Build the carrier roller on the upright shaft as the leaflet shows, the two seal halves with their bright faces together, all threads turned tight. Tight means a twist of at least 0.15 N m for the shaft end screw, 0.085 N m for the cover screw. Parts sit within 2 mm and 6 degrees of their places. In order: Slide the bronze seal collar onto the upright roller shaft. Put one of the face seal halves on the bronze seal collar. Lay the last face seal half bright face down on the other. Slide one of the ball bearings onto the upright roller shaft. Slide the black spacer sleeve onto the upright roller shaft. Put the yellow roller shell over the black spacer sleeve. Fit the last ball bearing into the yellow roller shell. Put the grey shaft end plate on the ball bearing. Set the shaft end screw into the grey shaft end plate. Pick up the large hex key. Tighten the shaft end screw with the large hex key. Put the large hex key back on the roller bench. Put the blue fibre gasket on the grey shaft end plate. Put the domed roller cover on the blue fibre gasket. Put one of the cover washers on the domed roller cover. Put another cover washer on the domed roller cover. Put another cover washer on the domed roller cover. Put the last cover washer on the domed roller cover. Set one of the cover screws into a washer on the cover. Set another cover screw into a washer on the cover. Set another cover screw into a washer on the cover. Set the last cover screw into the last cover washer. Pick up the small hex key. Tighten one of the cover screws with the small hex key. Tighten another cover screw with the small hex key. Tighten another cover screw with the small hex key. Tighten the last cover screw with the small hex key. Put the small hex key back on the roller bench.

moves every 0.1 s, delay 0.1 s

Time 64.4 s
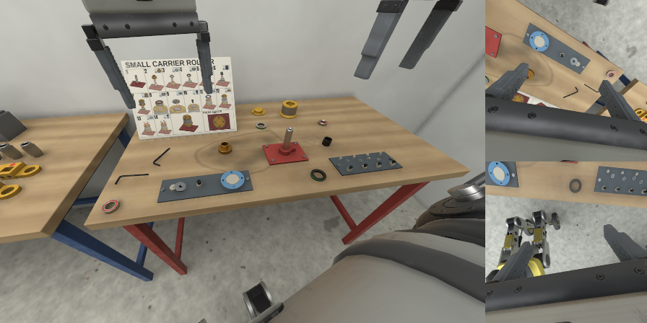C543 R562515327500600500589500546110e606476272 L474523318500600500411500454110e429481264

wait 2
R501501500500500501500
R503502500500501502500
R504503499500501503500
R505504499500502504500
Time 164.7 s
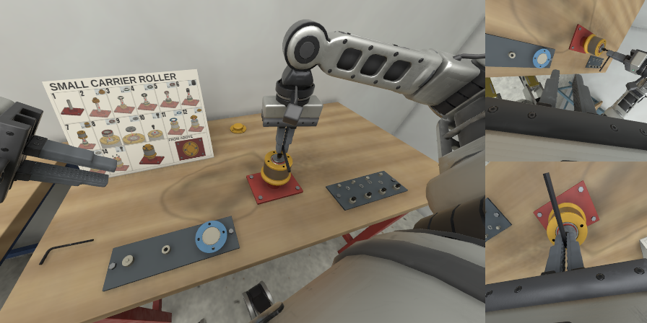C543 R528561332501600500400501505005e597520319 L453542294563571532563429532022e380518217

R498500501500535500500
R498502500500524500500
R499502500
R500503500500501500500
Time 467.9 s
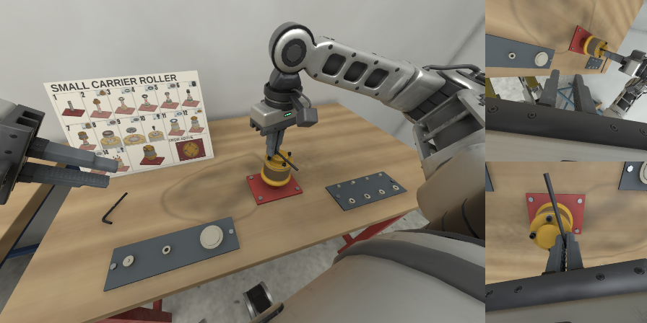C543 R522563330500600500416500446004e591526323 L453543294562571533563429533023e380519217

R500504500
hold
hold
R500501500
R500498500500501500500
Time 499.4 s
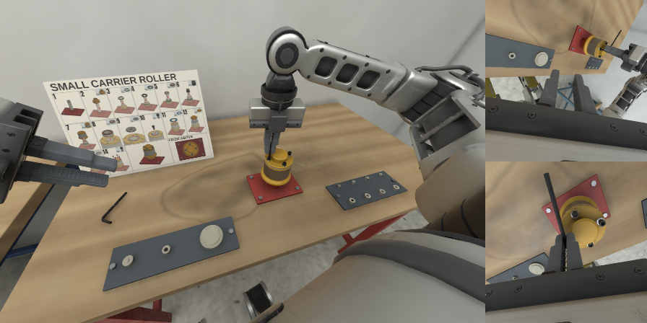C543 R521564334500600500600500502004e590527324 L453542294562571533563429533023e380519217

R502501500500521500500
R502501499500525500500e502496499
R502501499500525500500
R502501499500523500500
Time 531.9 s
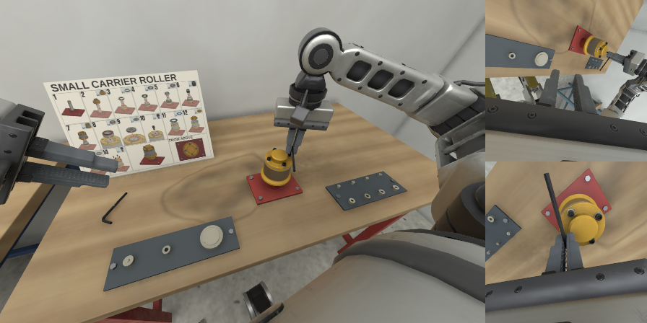C543 R534564334500600500407500537004e601529316 L453542294562571533563429533023e380519217

R497501504500561500500
R497501505501561500500
R498501505501560499500
R499501505500560500500
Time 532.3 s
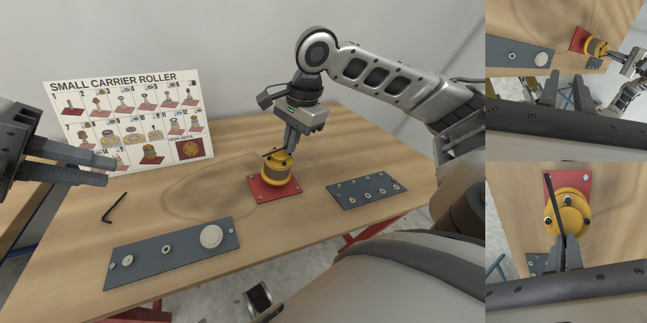C543 R533564335500600500470500596004e600530318 L453542294562571533563429533023e380519217

R500501505500560500500
R501501505500560500500e502497499
R502501505501560500500e503496498
R503501504501561500500e502497498
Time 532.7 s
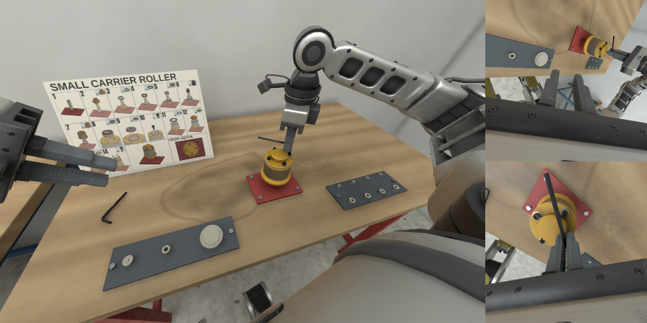C543 R533564337500600500555500583004e600529317 L453542294562571533563429533023e380519217

R504501503500561500500
R504501502500560500500
R504501501500556500500
R502501501500536499500
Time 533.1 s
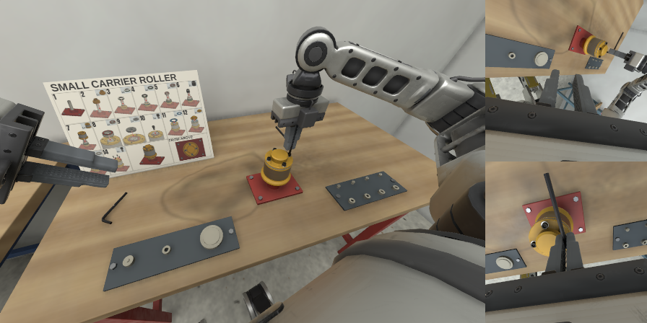C543 R535564338500600500600500509004e601529316 L453542294562571533563429533023e380519217

hold
R500501501501502500500
hold
hold
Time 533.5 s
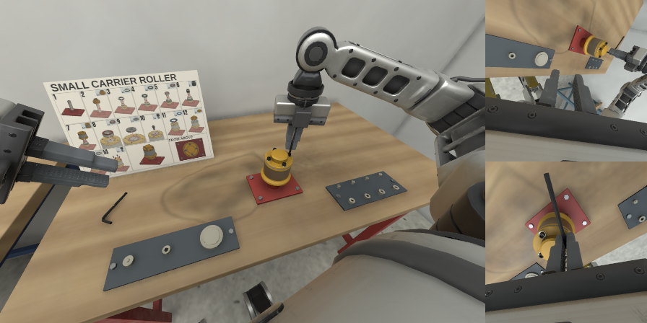C543 R535564338500600500599500488004e601529316 L453542294562571533563429533023e380519217

R501501501500510500507
R501500500500521500500
R502500500501525500500
R502500500501525500500
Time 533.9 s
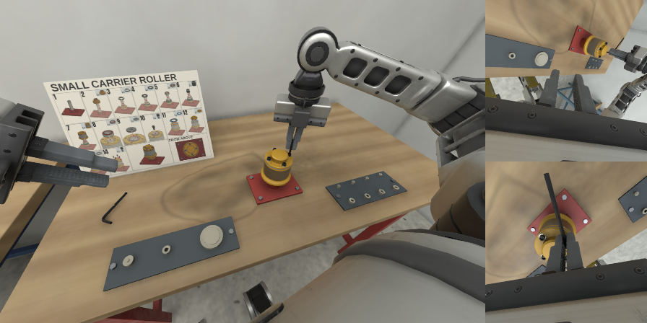C543 R536564338500600500595500468005e601529316 L453542294562571533563429533023e380519217

R501500500500523500500
R501500500500520500500
R501500500500519500500
R501500500500518500500
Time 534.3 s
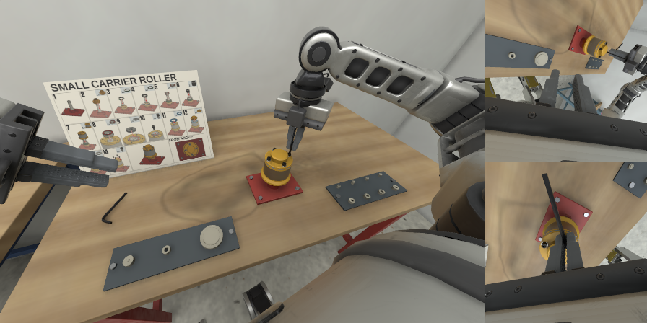C543 R536564338500600500580500440005e602529316 L453542294562571533563429533023e380519217

R500500500500512500500
hold
R500500500501501501507
hold
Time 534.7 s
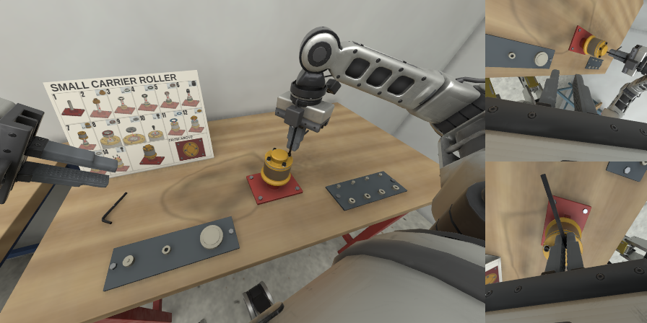C543 R537564337501600500571499430005e602529315 L453542294562571533563429533023e380519217

hold
hold
hold
R499500501499496500490
R499500501499492500500
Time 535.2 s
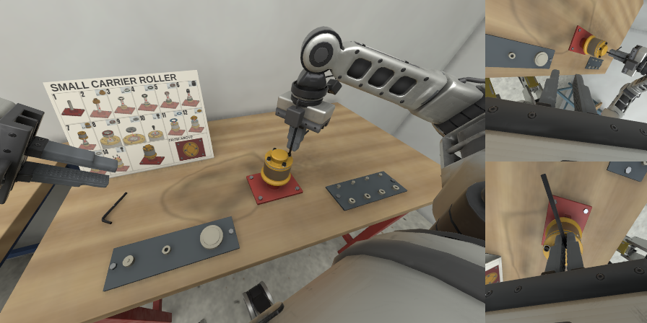C543 R537564337500600500572500430005e602529315 L453542294562571533563429533023e380519217

R499499501500493500500
R500499501501496500500
R500498501501497500500
R500498501
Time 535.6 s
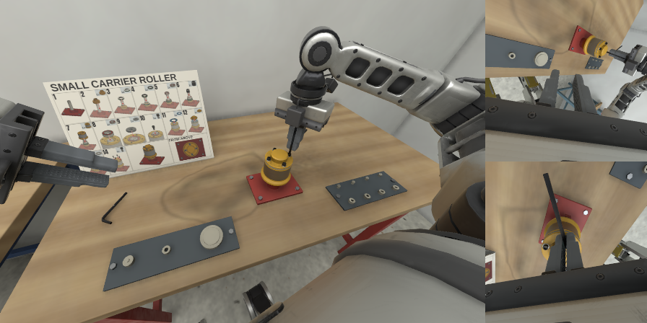C543 R536564338500600500578500437004e602529316 L453542294562571533563429533023e380519217

R500497501500498500500
R500496501500498500500
hold
R499499499500499500500
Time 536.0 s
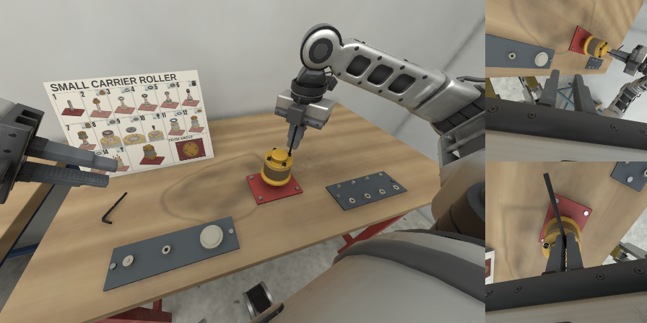C543 R536563338500600500579500439004e602529316 L453542294562571533563429533023e380519217

hold
R500500500
R500499500 L502500501
R500488500 L511501506
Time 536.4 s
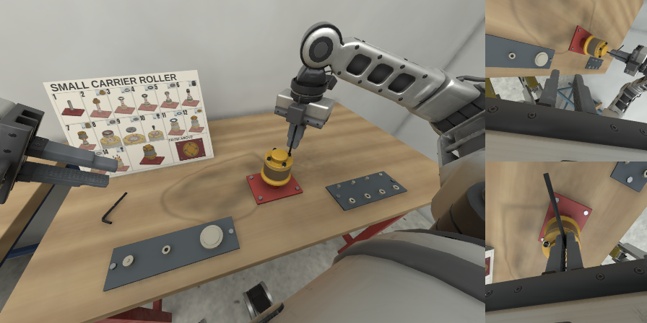C543 R536563338500600500580500440004e602529316 L453542294562571533563429533023e380519217

R499479499500497500500e495491505 L520503510
R491484497499483497500e487490512 L523503511
R482493494497467494500 L520502510
R474498491497454492500e471479520 L511501506e503498512
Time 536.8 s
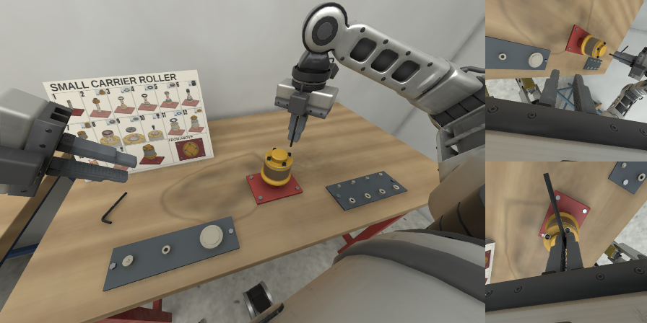C543 R534556337503600499589497454004e595526321 L461543298562571533563430533023e381518226

R471499490498447491500e470463517 Le501497502
R470498491501445490500e469457513 L500500499
R470499492502444490500e465463511
R470499494504444490500e466473509
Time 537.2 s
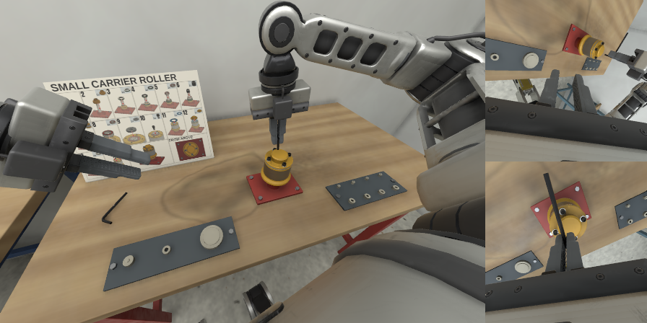C543 R521556333517598506594482529004e582510327 L462544299562571533563429533023e382517227

R468499494506444492500e468484508
R466498493508443494500e473491506
R465498493509443495500e478495505
R463498493510444497500e485496503
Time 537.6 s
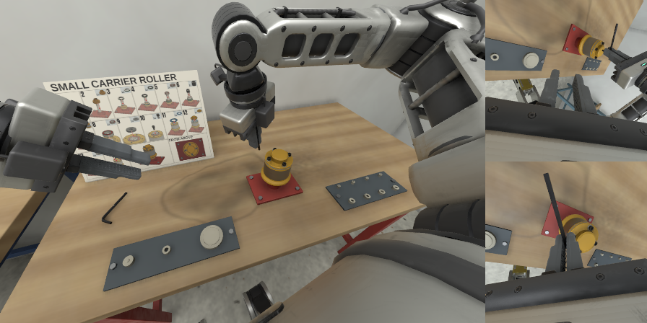C543 R507555330513594530539467586004e569505330 L462544299562571533563429533023e382517227

R462498492510444499500
R461498491509443502500
R461498489509443504500
R461498488509444506500
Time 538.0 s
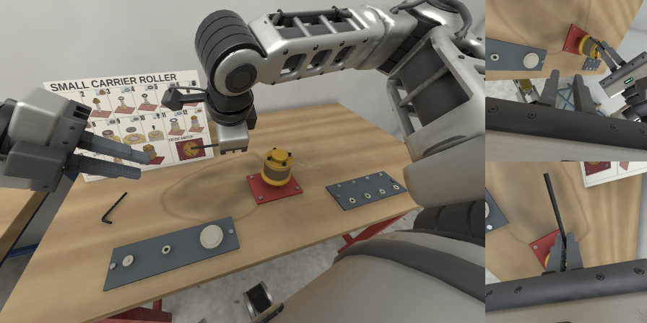C543 R491554326481589542464454581004e569507330 L462544299562571533563429533023e382517227

R461498486507444508500
R463498485505446509500
R466497485504449509500
R470497485502453509500
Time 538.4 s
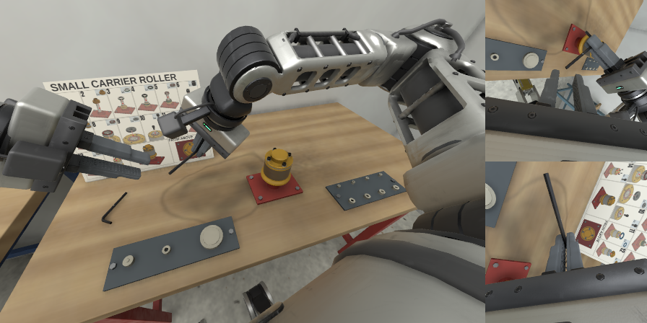C543 R474554319444581519424441527004e574515331 L462544299562571533563429533023e381517227

R472497485500456509500
R475498486499459508500e485524506
R480498488498465507500e480525507
R487499491498474505500e482520505
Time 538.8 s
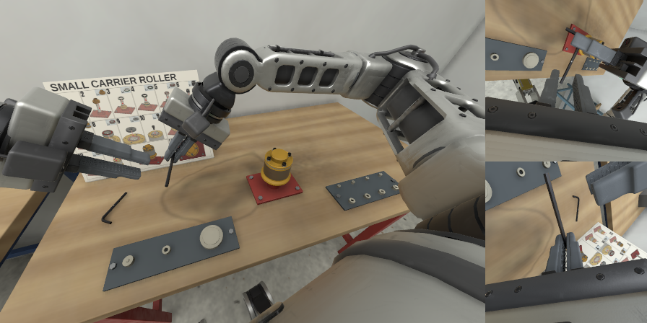C543 R463552313435573479430432479004e568524333 L462543299562571533563429533023e382517227

R494499495500486503500
hold
hold
hold
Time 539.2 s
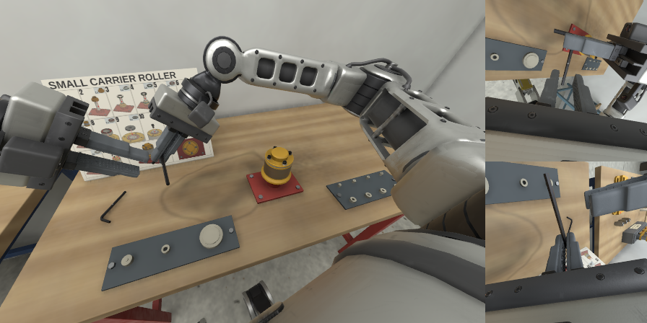C543 R460551311437571467437429467004e566526333 L462542299562571533563429533023e382516227

hold
hold
R500501500
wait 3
L507508504500501500500
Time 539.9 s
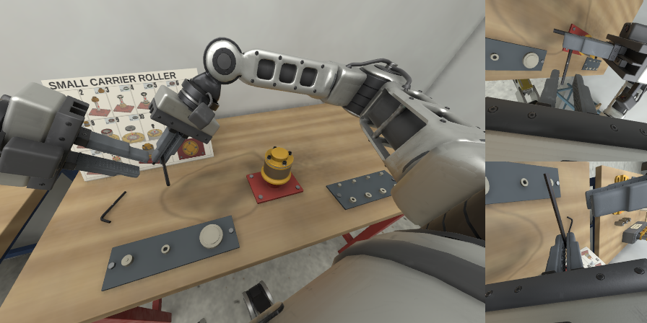C543 R461551311437571468437429467004e566526333 L462542299562571533563429533023e382516227

L514516508
L516517508
L512513506501500500500
R500500500 L507508503
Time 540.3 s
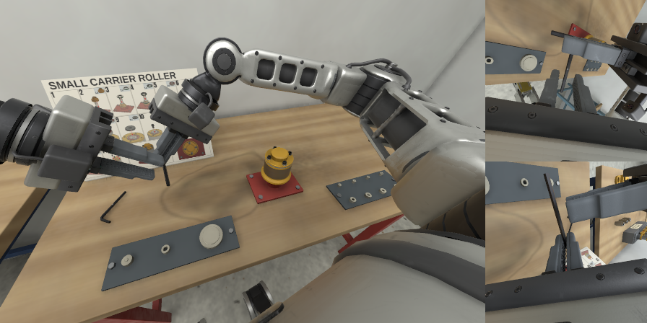C544 R460551311437571468437429467004e566526333 L468548302563571533563429532023e383518233

hold
hold
L500499500500500500478
hold
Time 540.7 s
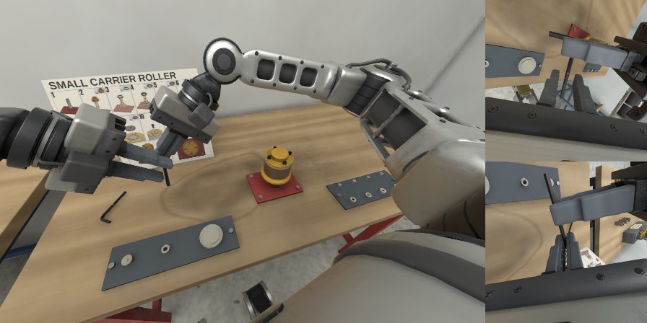C543 R460551311437571468437429467004e566526333 L469549302563571533563429532022e383519234

hold
hold
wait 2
R500500500500500500518
hold
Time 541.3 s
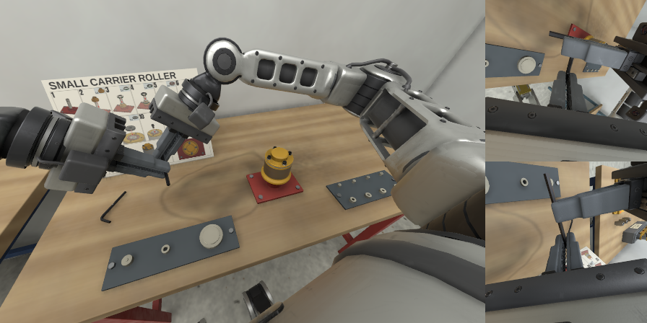C543 R461551311437571468437429468016e566526333 L469549302563571533563429532005e383519234

hold
hold
R503497501
R508491504
R514485507
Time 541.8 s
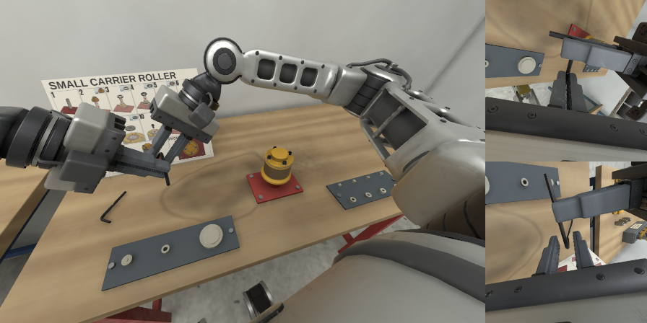C543 R461550312437571468437429468022e567526333 L469549302563571533563429532005e383519234

R517480509
R524485508501500497500 L494505499499496502500
R532497506503500492500 L482513498497490505500
R542507504506500487500e523490492 L468522496494483509500
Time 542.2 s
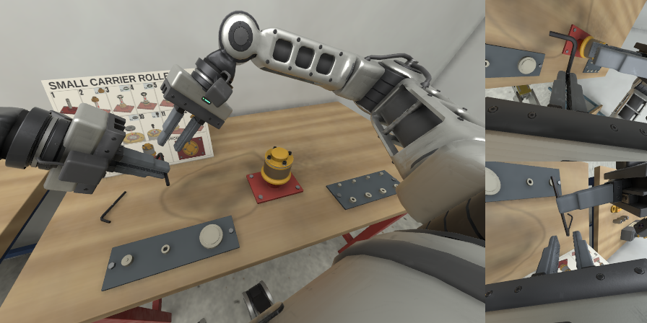C544 R470544315439573469435432467022e574523331 L467551302560572535563431535005e383518231

R552511505508500484500e527489489 L455530494491476512500
R559513506509500482500e528491487 L448535492488471513500
R561514506510500481500e529492485 L446537490486470512500
R561513506510500480500 L445538489485470511500
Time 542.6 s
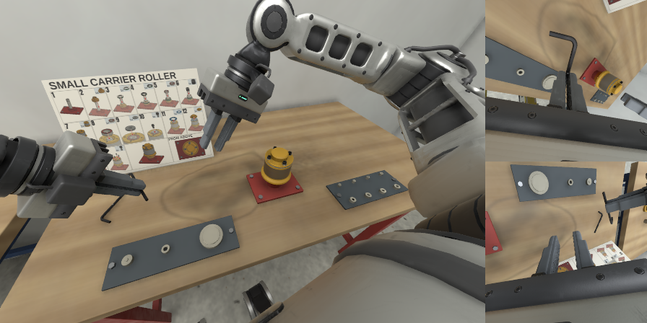C543 R493549318458588479421453460022e587519326 L447564299533586540554448566005e381517223

R562512506510499480500 L445538488484469509500e498501491
R561511506509499480500 L446537488483469507500
R558511506509500481500 L447536487483470506500
R549509505508500484500 L449535486482471504500
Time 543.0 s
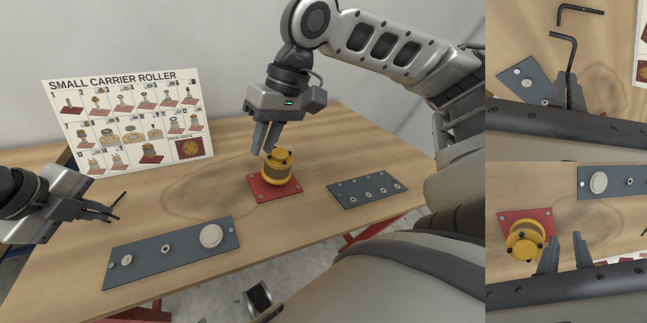C543 R519554320485599492412483455022e598519319 L424580294507596526522473594005e380519220

R536506504506500488500 L452534486483471501500
R521504503503500493500 L460529489485475500500
R508502501 L471521492489482500500
R502501500500500499500 L484513495494490500500
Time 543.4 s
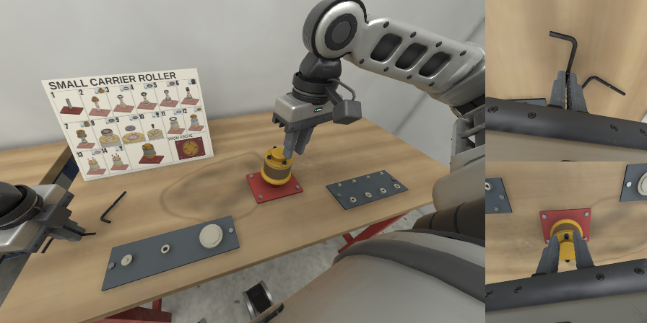C543 R532556322499600500411499454022e602520315 L405594288499600504484496599005e380522221

L493509498498496500500
L499508500
L500507501e501500504
L500505500500500500500e500499501
